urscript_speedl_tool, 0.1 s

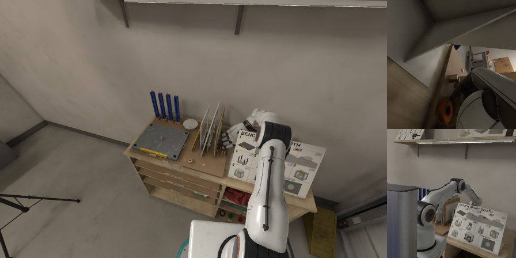R 221 779 658, -46 82 35, -59 1 -81, 37, tips 21 26 176, 21 107 178, 9 62 105, -14 57 94, -31 55 85. Base. Camera 821, 0 70 72, 100 0 0

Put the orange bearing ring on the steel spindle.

speedl(in_tool([0.000, 0.009, 0.014, -0.02, 0.13, 0.02]), a=5)
rq_move(185)
set_thumb([0.000, 0.000, 0.000])
set_index([0.000, 0.000, 0.000])
set_middle([0.000, 0.000, 0.000])
set_ring([0.000, 0.000, 0.000])
set_little([0.000, 0.000, 0.000])
set_base([0.000, 0.000, 0.00])
